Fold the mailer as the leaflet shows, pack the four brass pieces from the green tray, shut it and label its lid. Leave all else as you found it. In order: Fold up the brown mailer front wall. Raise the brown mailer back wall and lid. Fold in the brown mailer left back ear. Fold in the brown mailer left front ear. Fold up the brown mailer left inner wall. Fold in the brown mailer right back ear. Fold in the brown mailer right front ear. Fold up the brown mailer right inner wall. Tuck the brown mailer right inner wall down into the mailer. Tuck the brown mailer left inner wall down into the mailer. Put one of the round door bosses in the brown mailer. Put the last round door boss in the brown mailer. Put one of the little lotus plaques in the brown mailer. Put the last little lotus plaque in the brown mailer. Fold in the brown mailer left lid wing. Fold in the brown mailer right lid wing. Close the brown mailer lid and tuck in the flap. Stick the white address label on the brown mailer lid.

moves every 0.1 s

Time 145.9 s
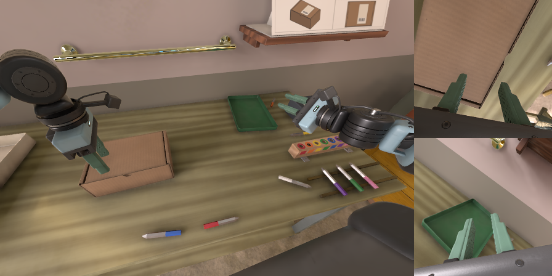C546 R567569362454521586554430546026e647545264 L435581306505600496551494414050e385527249 E483546

R558501499507497484500 L490493512505472499497
R548501499505497485500 L491495510505476499500e497495494
R538501499503497486500e504491480 L493496508504481500500e498493495
R533501500503498487500 L495497507503483500500
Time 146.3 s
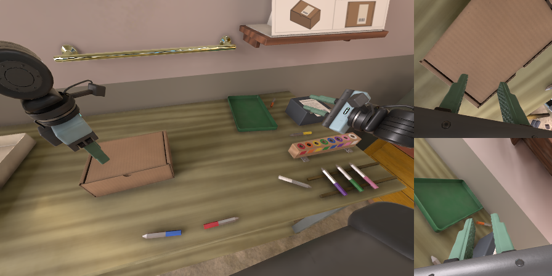C546 R587570362455524586536417543026e650544250 L432579310505600504577499436047e384525246 E483546

R530500500502498488500 L495498507503485499497
R525501500501498489500 L495498505502488499500
R520501500500498491500 L496498504502490500500
R519501500500498492500 L497498504502491500500
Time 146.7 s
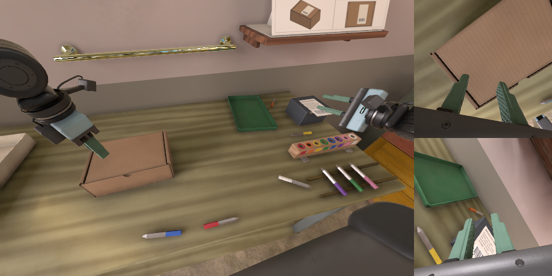C546 R597570362456529585522412542026e650534247 L430578313505600509587500451044e383524245 E483546

R517501499500498492500 L497499504501491500500
R517501499500498492500 L497499504501491500500
R517501500499498492500 L497498504502491500497
R523502500498498489500 L496498505502489500500
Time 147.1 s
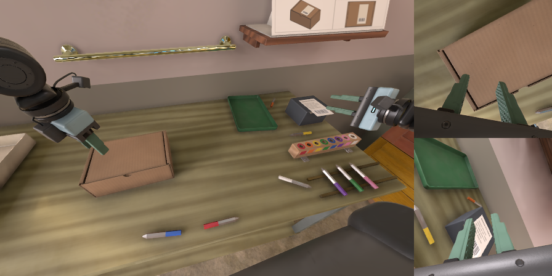C546 R605571362457535583510410543026e649523247 L429577314503599511593501464041e383524245 E483546

R530503499497498486500 L494497506503485499500e500495498
R535503499497497483500e488467506 L493497507503482499500
R531502499497497485500e489474506 L492496508504480500497
R518501499498498492500e494487503 L491495510505475500500
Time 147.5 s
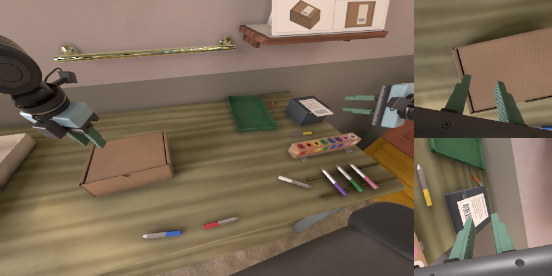C546 R618572362463547580489412546026e644510249 L425575317500599517600502491038e383522244 E483546

L489495511505471499500
L489494512505470499500
L490495510505474500500
L495497506503486500500
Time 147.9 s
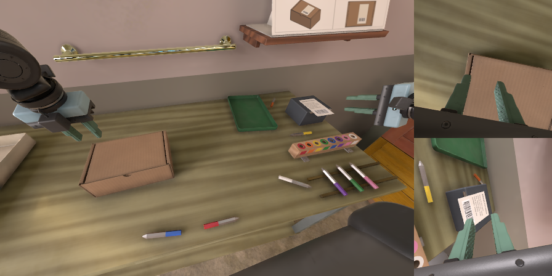C546 R618572362463547580488412546026e643509249 L421573322493597523595500530038e384521245 E483546

L498499502501496500497
hold
hold
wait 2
R500513504499500500503
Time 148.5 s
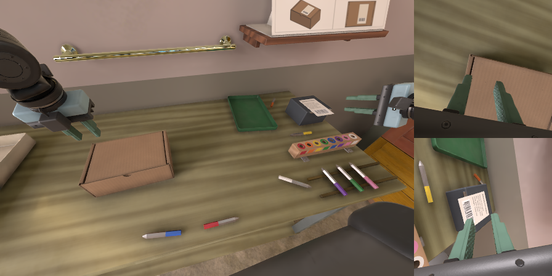C546 R618572362463547580488412546026e643509249 L421573322493597523595500531035e384520245 E483546

R499525508
R499529510
R500526511
R499522511
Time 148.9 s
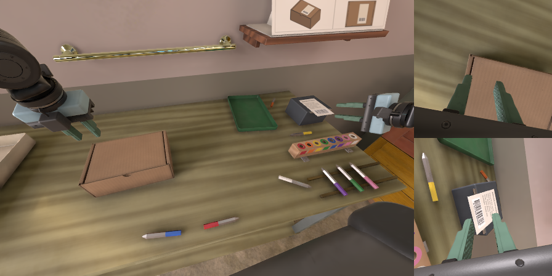C546 R618582365463548580488412547029e646518254 L421573322493597523595500531035e384520245 E483546

R498518513
R497512516
R496507516
R497500511
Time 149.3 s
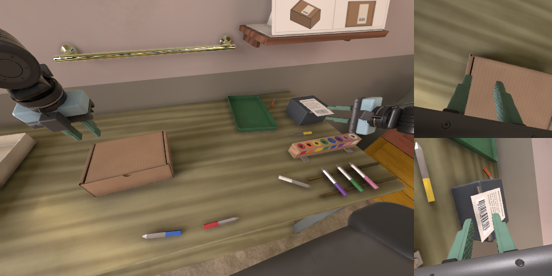C546 R617588372463548580488412547029e645524261 L421573322493597523595500531035e384520245 E483546

R499495504500500500471
R500494501
hold
hold
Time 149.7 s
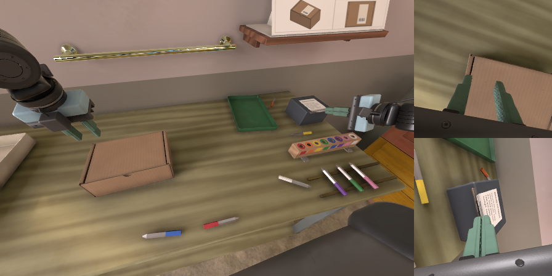C546 R617587373463548580489412547000e645523262 L421573322493597523595500531035e384520245 E483546

hold
hold
R500499499
R501491496501500500500
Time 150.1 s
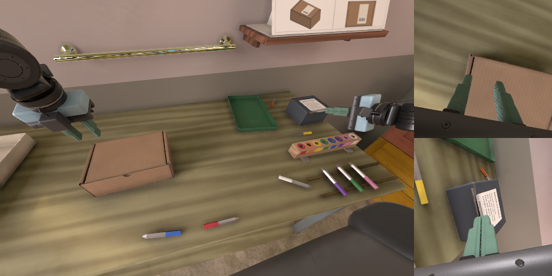C546 R617586373463547580489412547000e645523261 L421573322493597523595500531035e384520245 E483546

R502482492502500500500
R502473491504500500500
R502469493506499501500
R501466496509500502500
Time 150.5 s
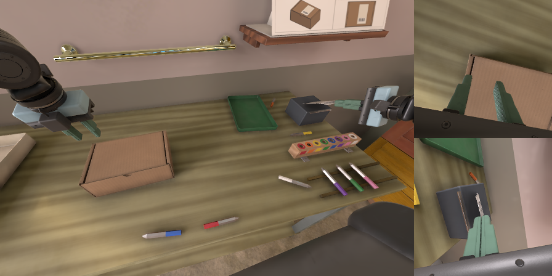C546 R617575370462541583490409540000e646519255 L421573322493597523595500531035e384520245 E483546

R496466499509500503500
R476476498506501507500
R454488495503503511500
R442494494500503513500
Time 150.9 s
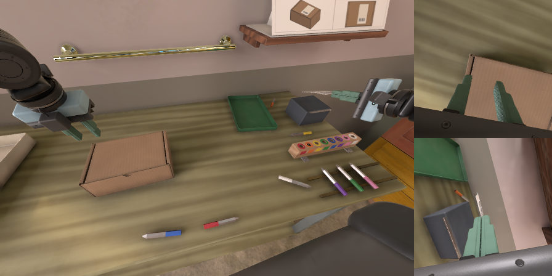C546 R604566368460530587502406534000e648525250 L421573322493597523595500531035e384520245 E483546

R441494494499503512500
R442495494499502511500
R441494494499501510500
R441495493498501508500
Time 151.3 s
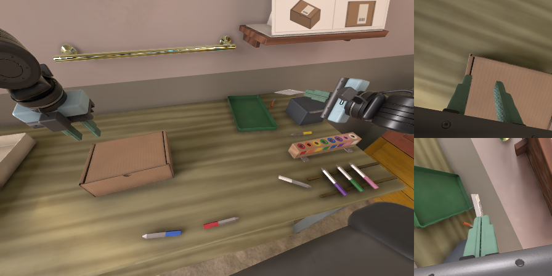C546 R579563365458526587518408536000e649537255 L421573322493597523595500531035e384520245 E483546

R442496492497501505500
R443497490497500503500
R443499487497499501500
R444501483498498499500
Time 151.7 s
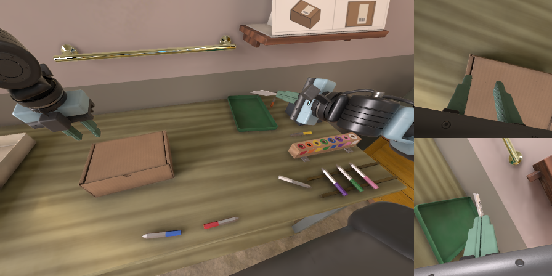C546 R555562359457528586520411540000e645543269 L421573322492597523595500531035e384520245 E483546

R444502480498498496500
R445503479499498492500
R445504479501497488500
R446504478505495484500e457517548
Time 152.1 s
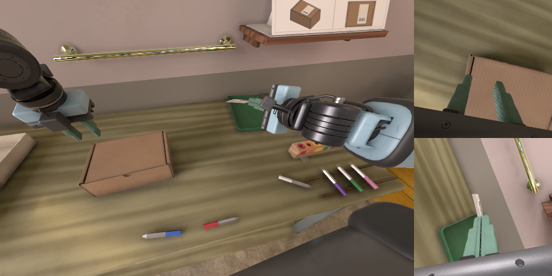C546 R531564349458534584506408540000e633552287 L421573322492597523595500531035e384520245 E483546

R445503478507495482500e450513549
R445503478505497488500e443513546
R445503478502499495500e439513541
R446503478
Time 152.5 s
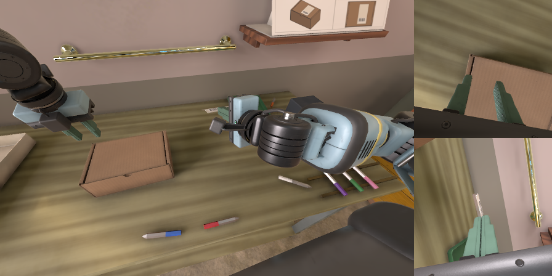C546 R508565339459534585491406533000e609557306 L421573322492597523595500531035e384520245 E483546

R445503478500499500500
R444503477e432507521
R445503477e433500516
R445502477500499500500e434499510
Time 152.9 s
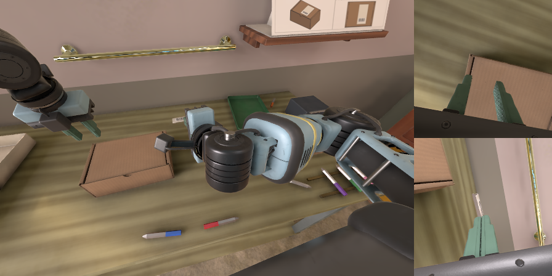C546 R485566329459534584491406533000e580561316 L421573322492597523595500531035e384520245 E483546

R445503477e435502504
R445503477e436503498
R445502477500499501500e439502493
R445502477e442500489
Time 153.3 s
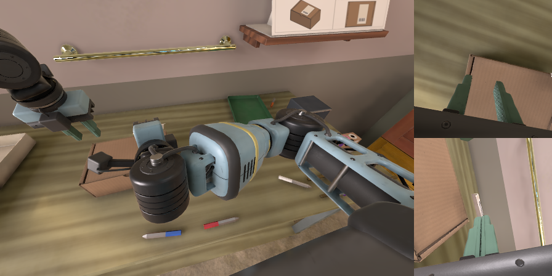C546 R461567319457534584491406533000e552561315 L421573322492597523595500531035e384520245 E483546

R449503479500499500500
R468501487
R489500495500499500500
hold
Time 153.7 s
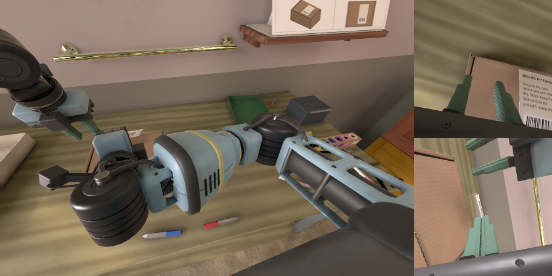C546 R450567314457534584490406533000e537561310 L421573322493597523595500531035e384520245 E483546

hold
hold
hold
R501510498 L511504505
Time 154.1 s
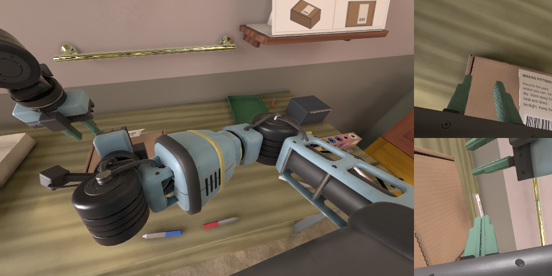C546 R450568314457534584490406533000e538561311 L421573322493597523595500531035e384520245 E483546

R501520496 L522508510
R502524495501500500500 L528510512500501500500e516499518
R502521495502500500500 L526510512
R502518494503500501500 L525509511500501500500
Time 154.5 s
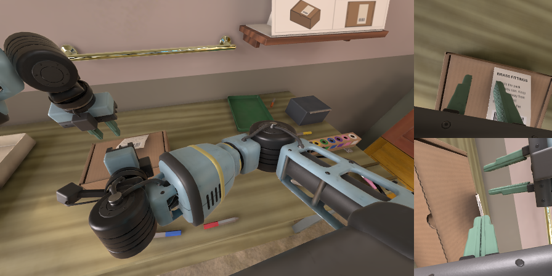C546 R451577312457532584490405531000e538566309 L432578327493597523595500530035e390521252 E483546

R501517494503500501500 L525510511
R501515495503500501500 L523511511
R501513496503500501500 L521513508
R501511497503500501500 L517515506
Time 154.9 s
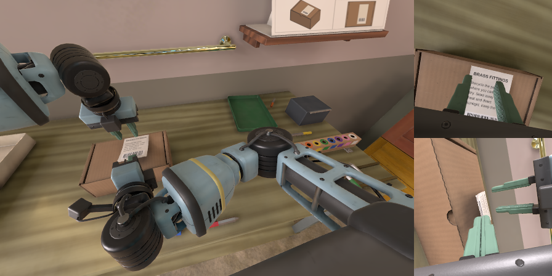C546 R451583310456527586492404527000e539570308 L442583331493597522596500530035e397523259 E483546

R501509498 L513515504e508504507
R500505499501500500500 L507513502500501500500e504504504
R500502500501500500510 L502509500e500504501
R500499500501500500509 L500508500e499504500
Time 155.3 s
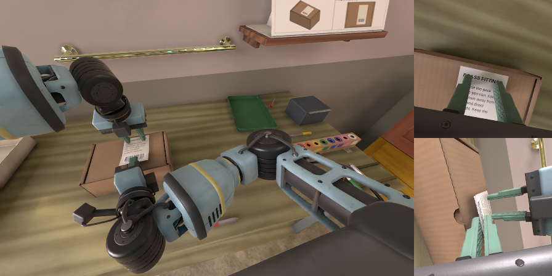C546 R452586310456525586493403525010e539571308 L444588332493597523596500529035e399526262 E483546

R500498500500500500510e499496502 L499508500e499503500
R500496500e499495502 L500506500e499502500
R501496498 Le500500500
R506495492499500499500
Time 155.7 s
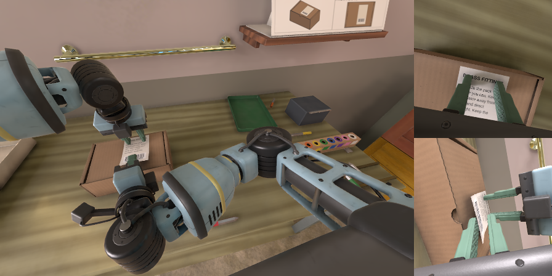C546 R452584309456526586493403525016e538570308 L444589333493597523596500529035e399526262 E483546

R513493487497500499500
R521491490495500499500
R528488498494500498510
R534485508492500498500
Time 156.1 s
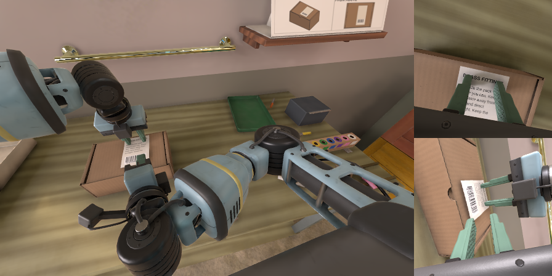C546 R462580306456533584490406532026e543570310 L444589333493597523596500529035e399526262 E483546

R539484514491500498512 L500503500
R541485518490500497500e543491512 L500498500
R541486520490500497509e545490510 L500493497
R542485520491501497500e548490507 L504492483
